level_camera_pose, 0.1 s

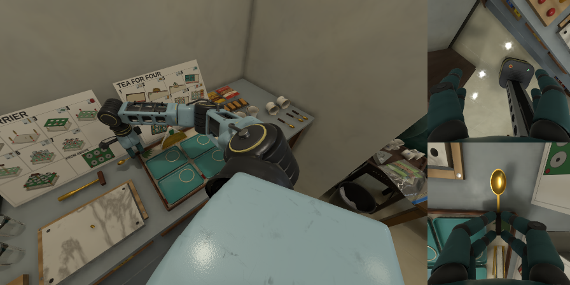R -330 532 409, -5 100 5, -67 -7 74, 6, tips 19 -11 131, 19 11 131, -19 11 131, -19 -12 131. L -400 368 -265, 0 100 0, 18 0 98, 112, tips 19 66 131, 19 -66 131, -19 -66 131, -19 66 131. Base. Head -67 49. Camera 1399, 0 75 66, 100 0 0
R418633352495600505433493574006t500500500i500500500m500500500r500500500 L400592184500600500518500598112t500500500i500500500m500500500r500500500 B500500500 E500500

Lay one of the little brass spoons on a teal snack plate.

R434632350497600504435495576000t500504499i500494498m500494497r500506498
